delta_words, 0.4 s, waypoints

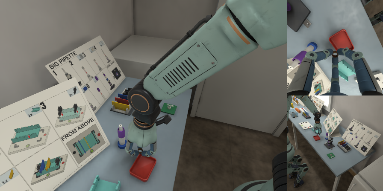R -7 487 330, -8 100 6, 1 6 -100, 12, tips 0 -15 146, 13 7 146, -11 7 146. Camera 574, 1 61 80, 100 -1 0

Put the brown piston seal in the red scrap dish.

R right 2 down 31 near 10 tipnear 4 ccw 1 tipright 5 close 12t500506497i493496496m506496497
